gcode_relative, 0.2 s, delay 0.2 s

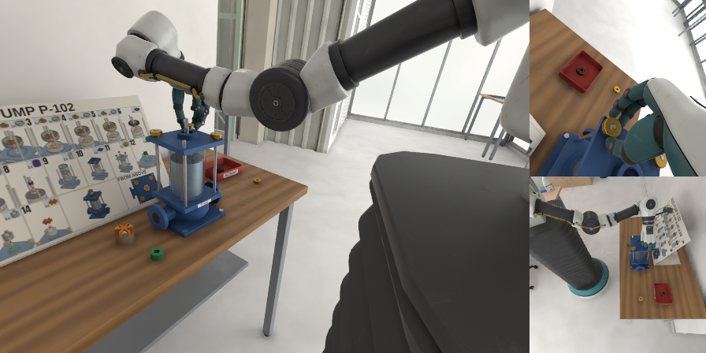R 535 -457 230, 0 1 -100, -37 -93 -1, 21, tips 12 29 124, 23 68 125, 6 62 125, -10 43 56, -22 42 51. Base. Camera 211 210 435, 16 -90 -42, -97 -22 10

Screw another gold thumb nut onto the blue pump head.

G91 G1 X-0.5 Y-1.5 Z18.5 A0.1 B0.1 C0.5 S42.9
M100 (thumb) 1.0 -2.3 0.0
M100 (index) 0.0 -2.4 -0.3
M100 (middle) 0.0 0.8 0.9
M100 (ring) 0.0 -0.3 3.5
M100 (little) -0.7 -1.2 3.2
